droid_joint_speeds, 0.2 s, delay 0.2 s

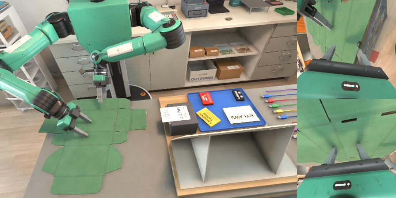R joints 78 43 -83 93 -82 63 -35, 645 -132 18, 9 51 -86, -99 17 0, 65. L joints 98 11 -108 121 48 -81 19, 498 -56 37, 62 -13 -78, -77 12 -63, 72. Torso joints 510. Base. Camera 1164 92 659, -70 9 -71, 18 98 -5

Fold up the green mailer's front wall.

[0.00, 0.00, 0.00, 0.00, 0.00, 0.00, 0.00, 0.40, -0.11, 0.47, 0.29, -0.18, 0.48, 0.81, -0.42, 0.36, -0.003, 0.000, 0.000, 0.00]
